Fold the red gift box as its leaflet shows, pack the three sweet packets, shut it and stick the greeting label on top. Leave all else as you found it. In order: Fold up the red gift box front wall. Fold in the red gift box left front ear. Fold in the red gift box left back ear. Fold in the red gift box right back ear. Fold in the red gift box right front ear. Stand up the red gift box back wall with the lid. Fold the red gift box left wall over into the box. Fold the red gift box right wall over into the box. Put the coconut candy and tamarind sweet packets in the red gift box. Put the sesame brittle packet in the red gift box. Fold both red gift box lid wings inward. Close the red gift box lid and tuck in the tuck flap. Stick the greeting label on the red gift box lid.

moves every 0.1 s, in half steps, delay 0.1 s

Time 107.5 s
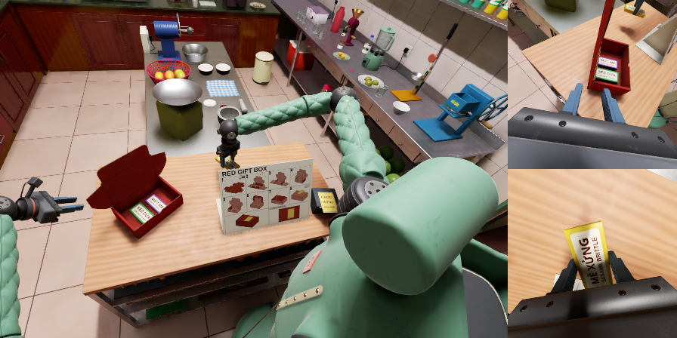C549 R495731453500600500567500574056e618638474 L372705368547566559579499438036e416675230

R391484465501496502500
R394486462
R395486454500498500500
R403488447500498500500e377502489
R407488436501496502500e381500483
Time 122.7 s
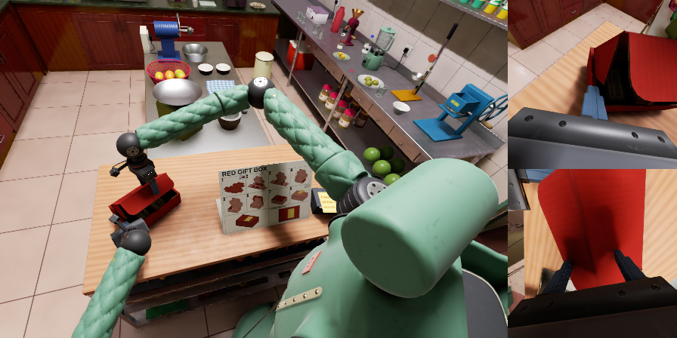C549 R424714395514598489422518560078e528627454 L405732364449562560576500565000e427695205

L501518502
L503512500
hold
R500500500501500502500
hold
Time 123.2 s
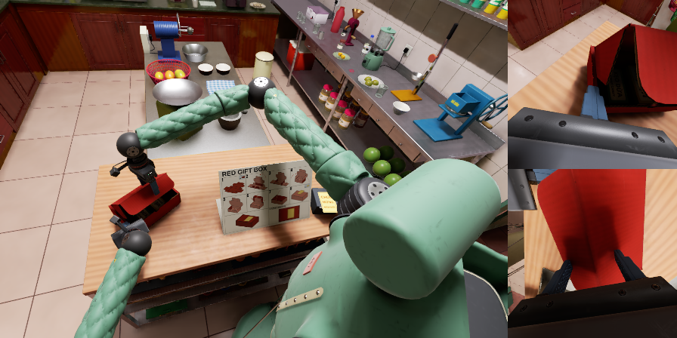C549 R424713395514598489422518560078e528627453 L405734365448561560576500565000e428697206

R500500500
hold
R500504500505500506500
R500508500510502512494
R500516500518502522500
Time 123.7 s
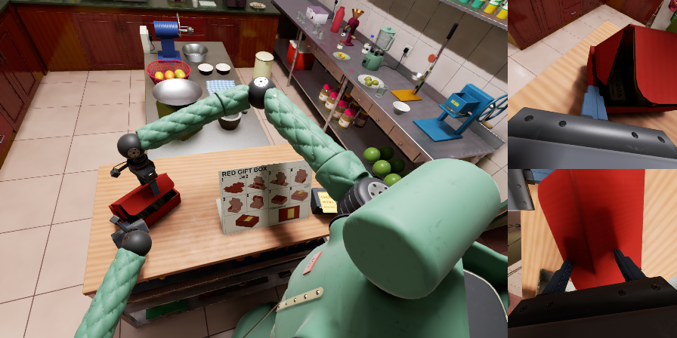C549 R424714395511599491421514560078e528627454 L405734365448561560576500565000e428697206

R500524500526502533486
R501530502534500542500e508490504
R503528500537500545490
R503528500535500543494
R503528497533500540500
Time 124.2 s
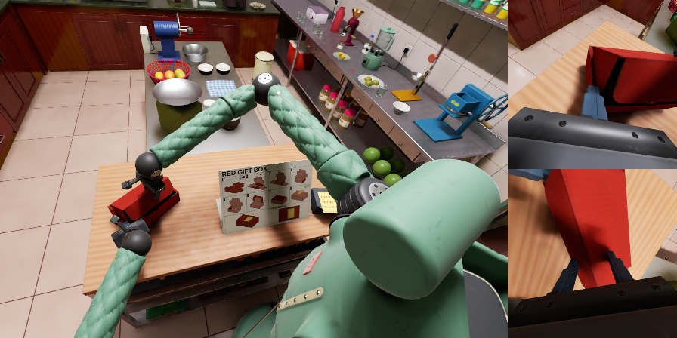C549 R424722395474594520425467558058e532624456 L405734365448560561576499565000e428697206

R505526496528500534500
R506526495523500528500e484522493
R505520496516500520497
R505514496511500514508
R503508497
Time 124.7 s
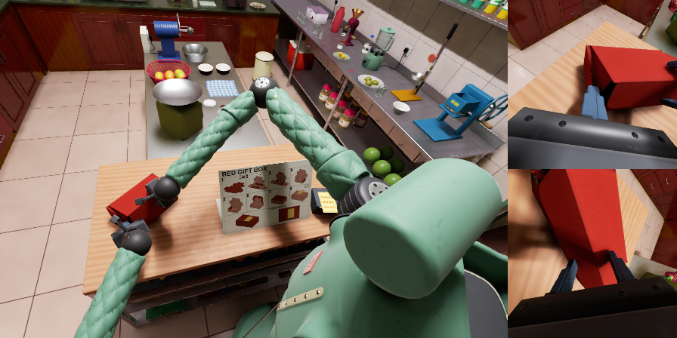C549 R425728394454582535435442550058e531627455 L405734365448560560576499565000e428697206

hold
hold
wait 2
R498492501497490497503 L503512497
R495484504495482494505 L503516497
R492480506490488488500 L504518499
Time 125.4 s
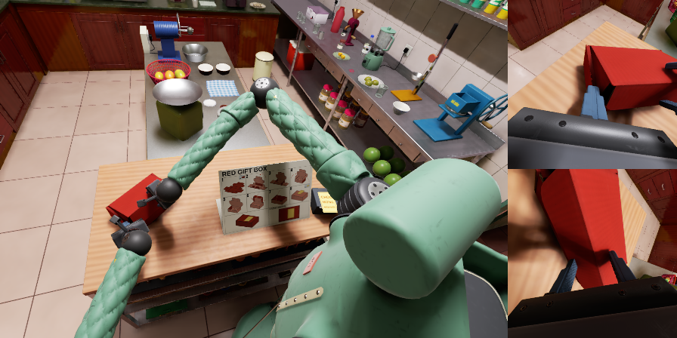C549 R425728394453582533433442546062e531628456 L405734365448560561576499565000e428697206

R491480508488496482500 L503520497
R488484507489500483500 L503522497
R488488507492500491495
R488492507500500500500
R488494507503500507491
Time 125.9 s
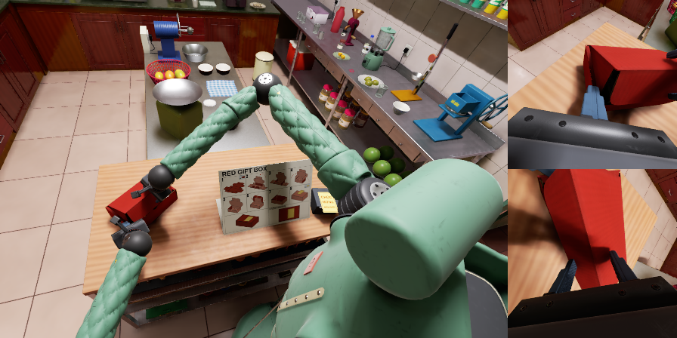C549 R423724396462589524425455548062e532624456 L405734365448560561576499566000e428697206

R489498506507500512500e491504495
R492498506509500514500 Le495496509
R495498504508500509500
hold
hold
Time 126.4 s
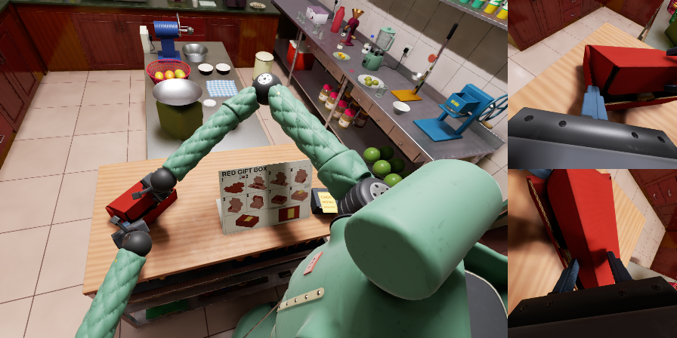C549 R421724397455584529429446545053e532624456 L405734365448559561576499566000e428697206

hold
R500504500506500508500
R499510498509500514500
R500514497509500514503
R502514496507500512500
R505514496506500511500
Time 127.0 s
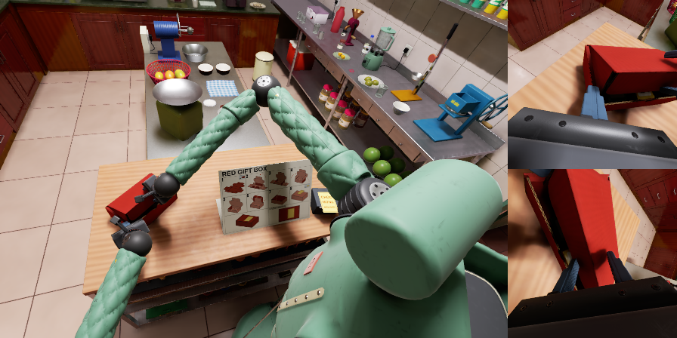C549 R421726397449579533433439543053e532626456 L405734365448560561576499566000e428697206

R505512496506500508500
R502508499504500505500
R500502500
R500498500500500500497
R500498500500500500496
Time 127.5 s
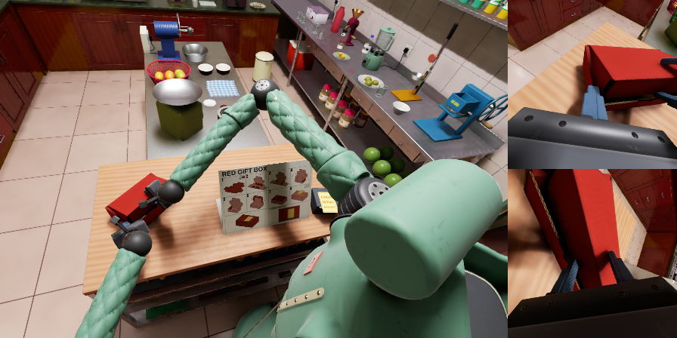C549 R422729396444575536437434540056e531630456 L405734365448560561576499565000e428696206

R500498500500500500509
hold
hold
R500500500496500495504
R503502500492500491509
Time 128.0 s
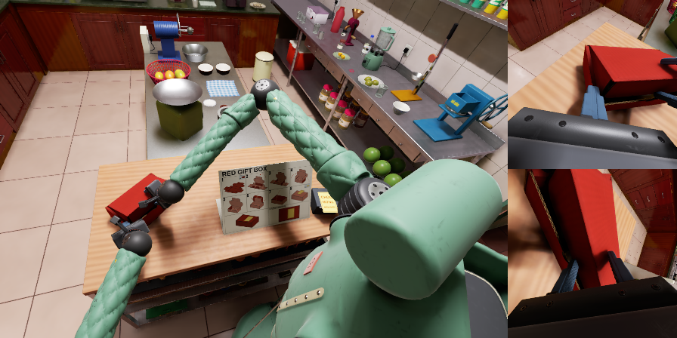C549 R422729396444575536437434540056e531630456 L405734365448560561576499565000e428696206

R504504499486500480500
R510508497480500470507e488482492
R516510495474500462500e483484488
R521516491472500456503e485494491
R521520491473500457500e481506490
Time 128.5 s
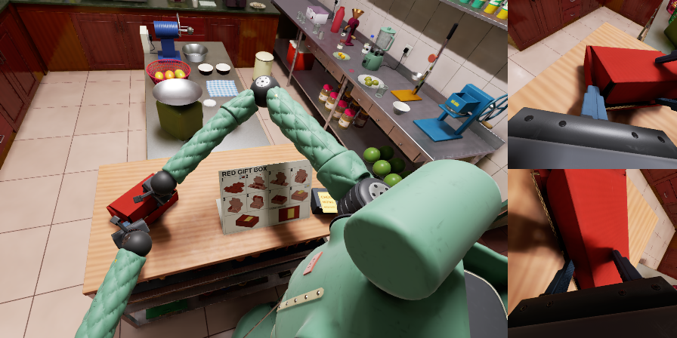C549 R423731395462589524425455548071e531626455 L405734365448560561576499565000e428696206

R516526492478500466500e477520488
R511524494485500479500
R506522495491500486500
R505518496495500491500
R503516497496500495500 L500518497
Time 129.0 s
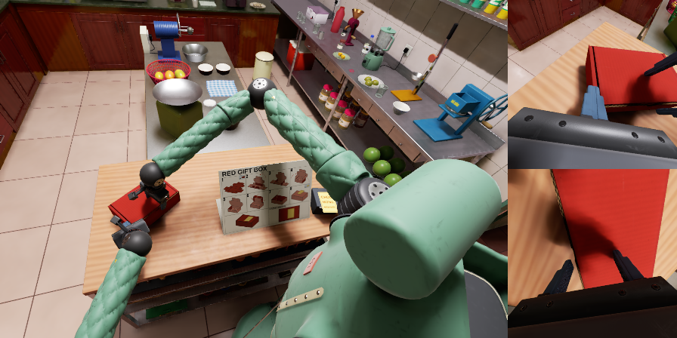C549 R426737394487599508417485553074e528628454 L405734365448560561576499565000e428696206

R504514499 L496508495494498499500
R504512499497500497496 L492492496494494499500
R506502501 L482460494496488498500
R505488503498500494485 L485434491497486497500
R505462506e499486498 L536438494500496487500e489478509
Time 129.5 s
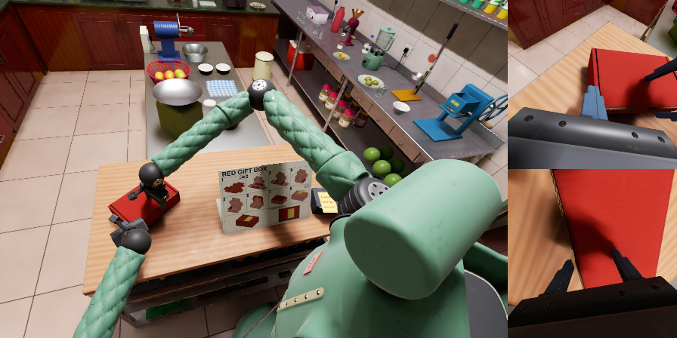C549 R426737394488599507417487553070e528629454 L403731365446561558573499568000e427695207

R506434513496500495480e506474501 L591462495504506476500e496490501
R498420532495500494500e511474504 L626478493506510469500e503506497
R488428551497500493481 L637488494506512467500e507516499
R476446569497500493500 L637492497506514467500e511522501
R469466579494500492488 L635494498506516467500e513524503
